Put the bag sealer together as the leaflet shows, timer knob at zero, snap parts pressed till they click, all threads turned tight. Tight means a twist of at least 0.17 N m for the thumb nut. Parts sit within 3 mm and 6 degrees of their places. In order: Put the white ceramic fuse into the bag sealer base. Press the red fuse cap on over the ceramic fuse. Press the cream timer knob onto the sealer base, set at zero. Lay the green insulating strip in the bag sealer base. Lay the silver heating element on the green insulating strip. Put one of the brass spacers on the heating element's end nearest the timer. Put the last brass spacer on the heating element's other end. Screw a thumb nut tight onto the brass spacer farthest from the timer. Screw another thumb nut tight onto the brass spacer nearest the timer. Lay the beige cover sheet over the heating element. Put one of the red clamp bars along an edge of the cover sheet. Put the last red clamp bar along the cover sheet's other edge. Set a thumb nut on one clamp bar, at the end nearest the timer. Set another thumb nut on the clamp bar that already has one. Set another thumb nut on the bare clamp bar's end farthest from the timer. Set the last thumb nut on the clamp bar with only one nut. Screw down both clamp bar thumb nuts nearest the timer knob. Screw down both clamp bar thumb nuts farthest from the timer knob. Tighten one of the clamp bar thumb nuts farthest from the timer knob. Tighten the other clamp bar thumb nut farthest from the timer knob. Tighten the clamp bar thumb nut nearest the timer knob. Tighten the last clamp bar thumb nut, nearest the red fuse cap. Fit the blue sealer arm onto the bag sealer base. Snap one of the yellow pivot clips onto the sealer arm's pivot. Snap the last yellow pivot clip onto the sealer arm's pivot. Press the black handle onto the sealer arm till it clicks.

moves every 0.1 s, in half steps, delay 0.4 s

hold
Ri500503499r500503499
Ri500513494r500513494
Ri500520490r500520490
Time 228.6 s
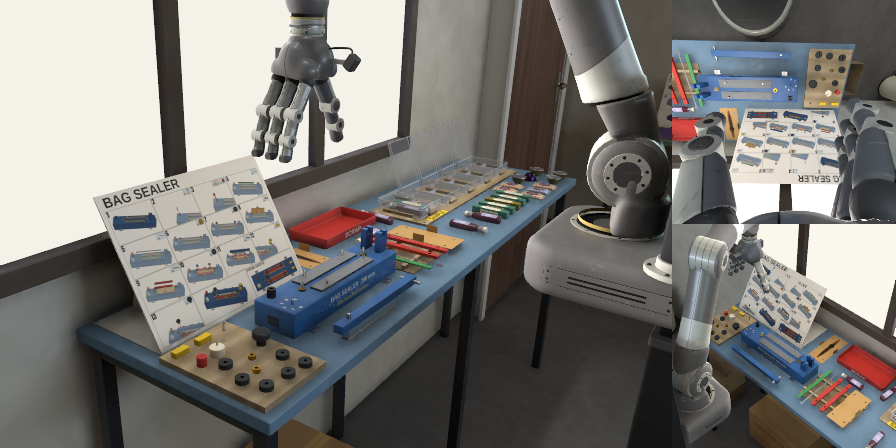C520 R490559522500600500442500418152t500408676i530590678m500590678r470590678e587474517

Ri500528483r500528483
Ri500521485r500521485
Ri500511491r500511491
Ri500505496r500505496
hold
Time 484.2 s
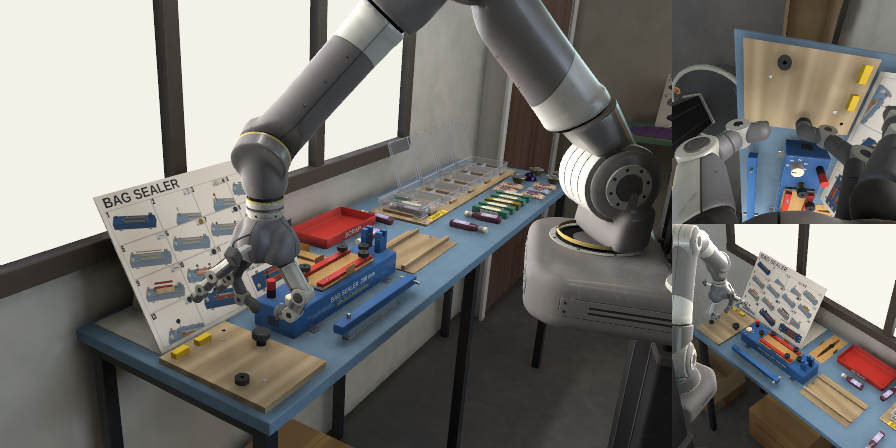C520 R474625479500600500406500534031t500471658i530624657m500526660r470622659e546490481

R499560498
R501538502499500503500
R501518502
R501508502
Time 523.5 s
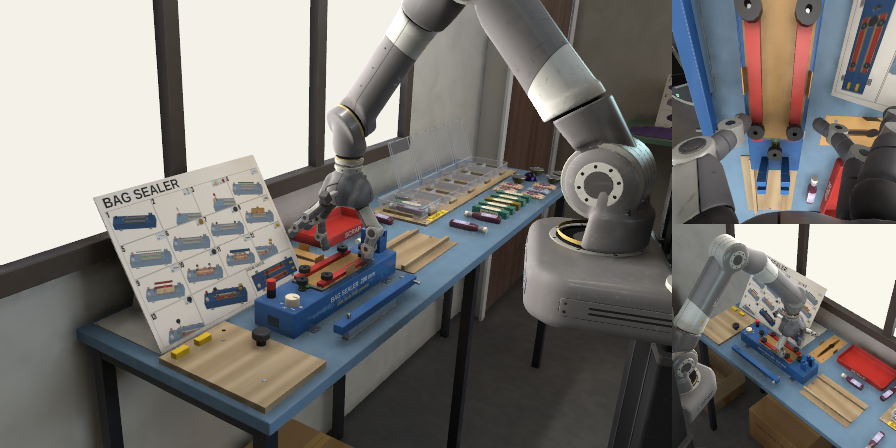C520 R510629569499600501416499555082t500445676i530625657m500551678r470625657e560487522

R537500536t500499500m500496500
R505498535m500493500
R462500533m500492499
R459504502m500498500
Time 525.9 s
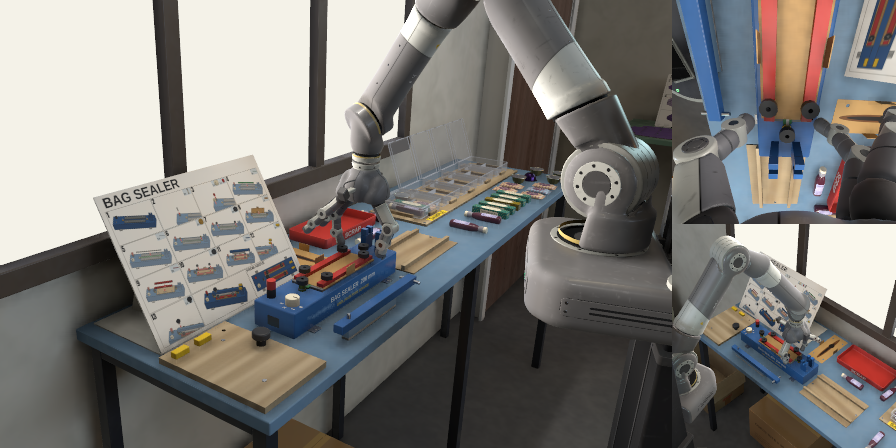C520 R517628577498600501416498555080t500447676i530625657m500551678r470625657e564486526

R494500464
R536500468t500506500m500501500
R541498498t500502500
R522498531
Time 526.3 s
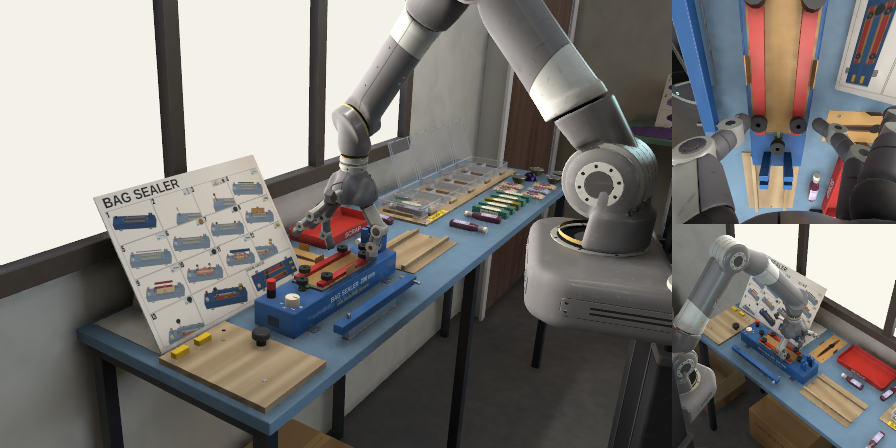C520 R509629570498600501416498555084t500443676i530625657m500550678r470625657e559488523

R527502542
R536500539m500496500
R505498535m500493500
R464500532m500493500
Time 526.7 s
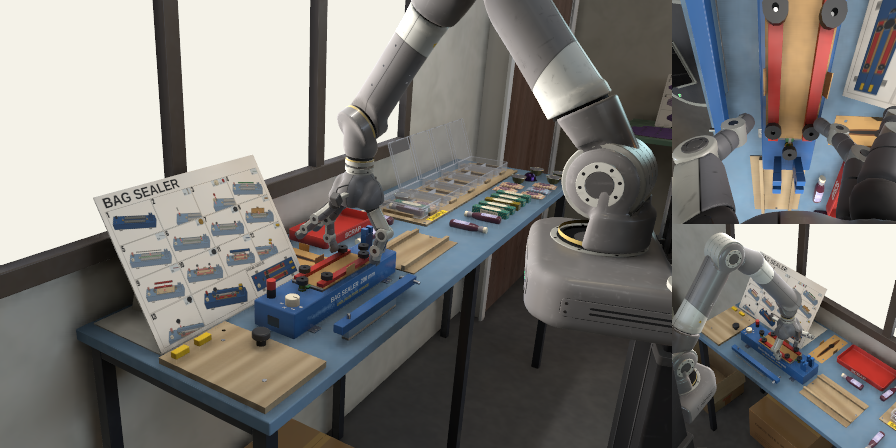C520 R515628568498600501416498554083t500447676i530625657m500554678r470625657e562485521

R459502502m500498500
R478502469m500501500
R472498456t500501500m500501500
R462498463t500503500
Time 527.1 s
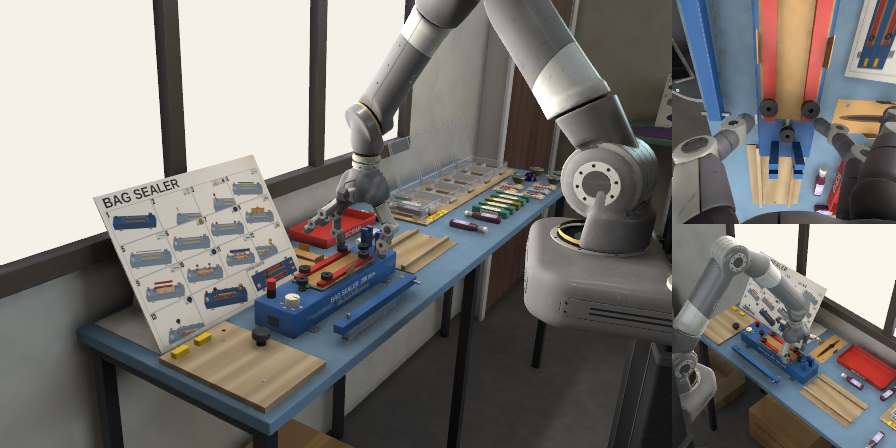C520 R515629577498600501416498555080t500447676i530625657m500550678r470625657e562488527

R495500465t500505500
R536500468t500506500
R540498496t500503500
R522498531t500501500
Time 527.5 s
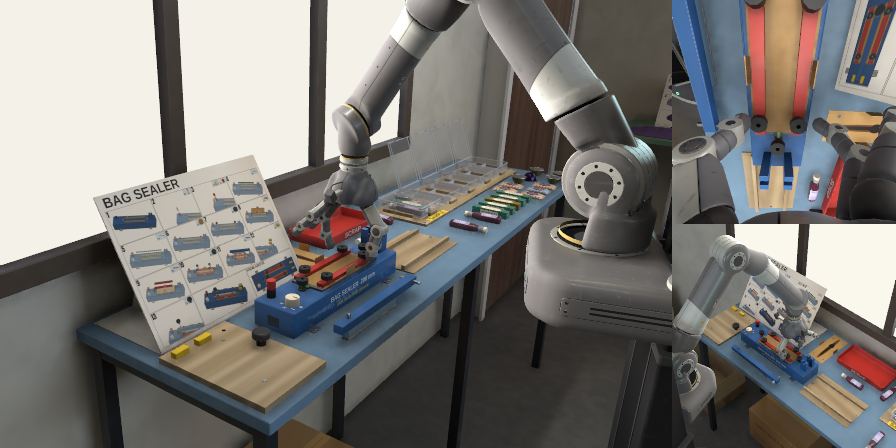C520 R511629571498600501416498555085t500443676i530625657m500551678r470625657e560488524

R527502542t500499500
R536500539m500496500
R504500536m500493500
R464500532m500492500
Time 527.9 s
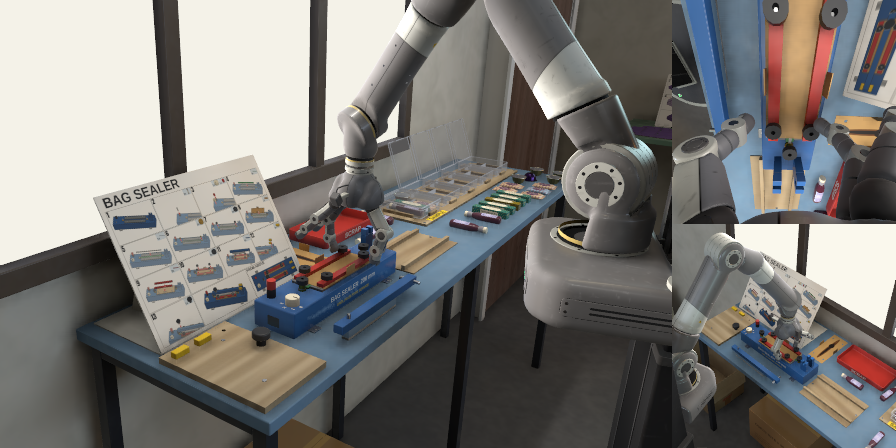C520 R515628568498600501416498554083t500448676i530625657m500554678r470625657e562485521

R459502502m500498500
R478500469m500501500
R472498456t500502500
R462500463t500504500
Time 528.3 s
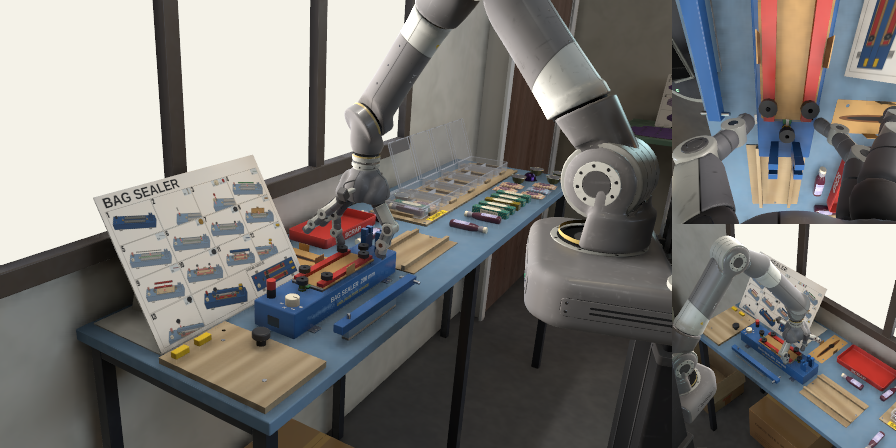C520 R515629577498600501416498555080t500447676i530625657m500550678r470625657e562488527

R495500465t500506500
R536498468t500506500
R541498498t500502500
R522500531
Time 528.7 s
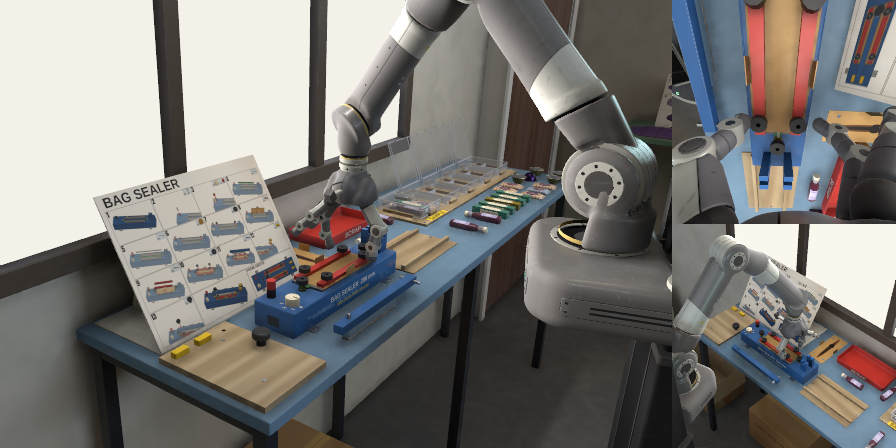C520 R510629571498600501416498555085t500442676i530625657m500551678r470625657e560488524

R527502542t500499500
R537500536m500496500
R505500535m500493500
R464502532m500492500
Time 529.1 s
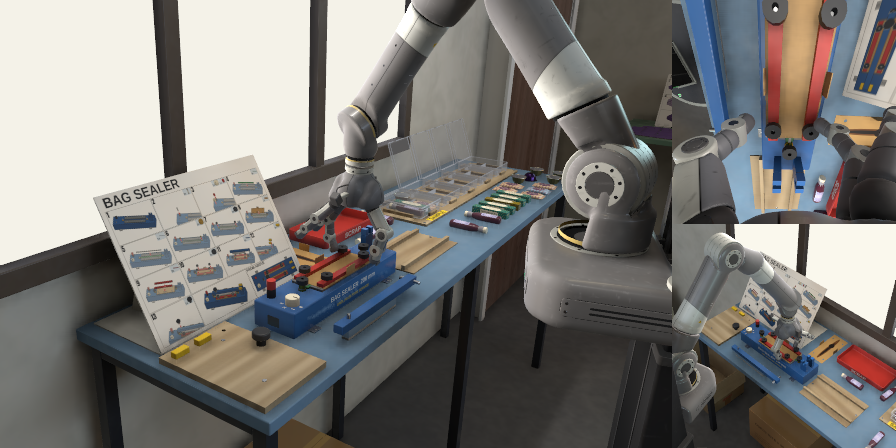C520 R515628568498600501416497554083t500447676i530625657m500554678r470625657e562485521

R459502502m500498500
R478500469
R473496458t500502500m500501500
R463498464
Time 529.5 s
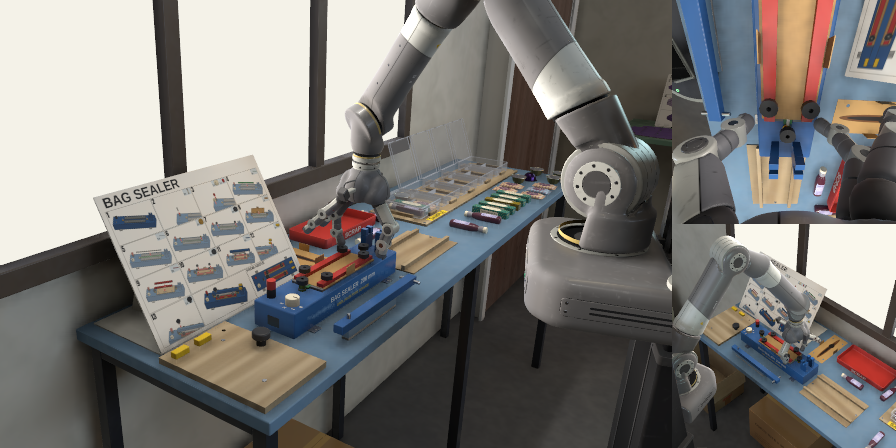C520 R517629576498600501416498555081t500447676i530625657m500551678r470625657e564486526

R495500465t500505500m500501500
R536500468t500506500
R540498496t500503500
R522500531t500501500
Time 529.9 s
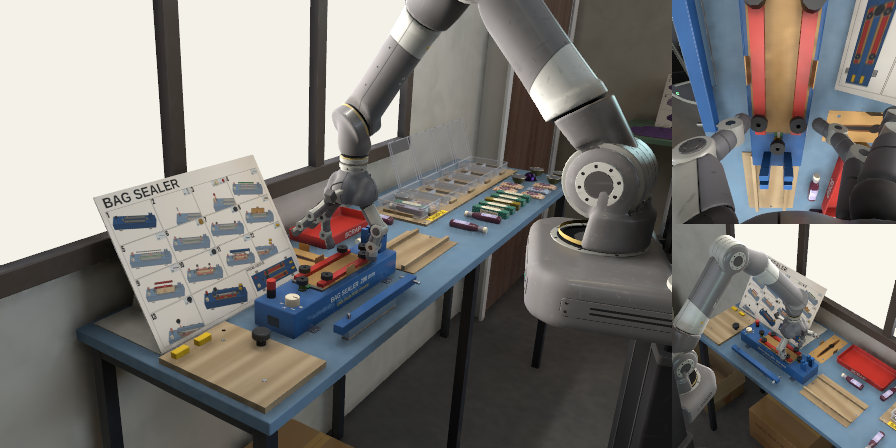C520 R509629571498600501416498555084t500443676i530625657m500550678r470625657e560488523

R525502543t500499500
R536500539m500496500
R505498535m500493500
R464500532m500493500
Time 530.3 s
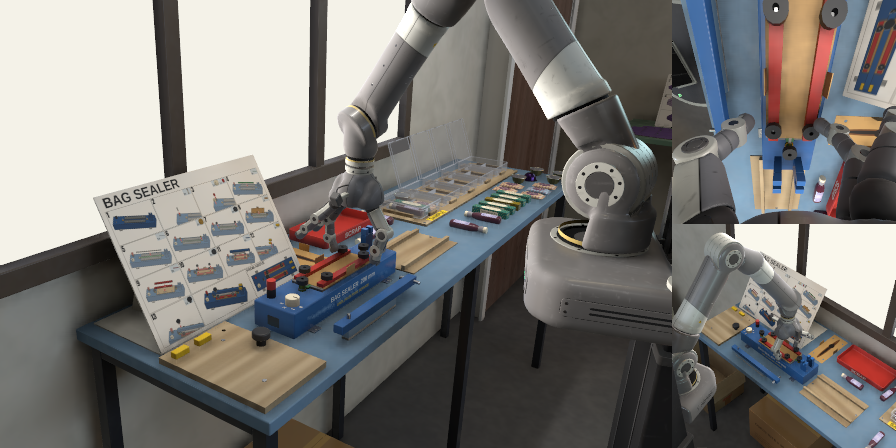C520 R515628568498600501416498554083t500448676i530625657m500554678r470625657e562485521

R459502502m500498500
R478502469m500501500
R472498456
R462500463t500504500
